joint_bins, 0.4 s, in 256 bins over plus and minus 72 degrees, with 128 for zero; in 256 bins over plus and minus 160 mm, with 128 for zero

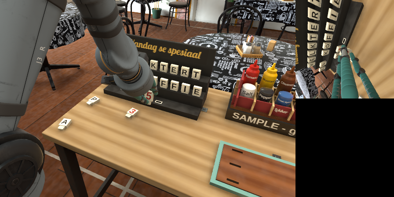R joints -2 4 29 128 -9 -21 44, 700 5 96, 64 5 -76, -33 -88 -33, 35. Torso joints 712. Base. Camera 153 -252 511, 74 35 -58, 43 -90 1

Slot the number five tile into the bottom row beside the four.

121 144 162 135 160 34 147 53 128 128 128 128
